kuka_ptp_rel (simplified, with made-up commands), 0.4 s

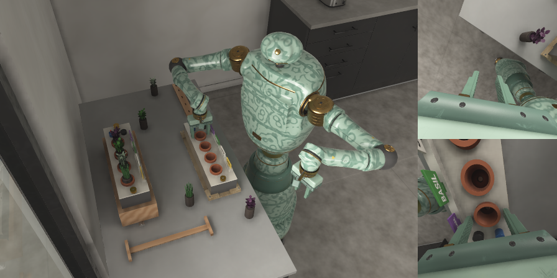R joints 77 50 -83 130 -141 112 -28, 355 -188 106, 0 0 -100, 94 -35 0, 68. L joints 82 90 -62 126 144 -127 -100, 330 408 242, -1 1 -100, -5 -100 0, 38. Torso joints 353. Base. Camera 1163 839 1438, -44 -53 -72, -77 64 0

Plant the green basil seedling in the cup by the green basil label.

R: PTP_REL {A1 7.83, A2 2.94, A3 3.64, A4 0.70, A5 7.20, A6 5.56, A7 -5.03}
L: PTP_REL {A1 0.05, A2 -0.13, A3 0.04, A4 0.07, A5 0.11, A6 -0.17, A7 0.30}
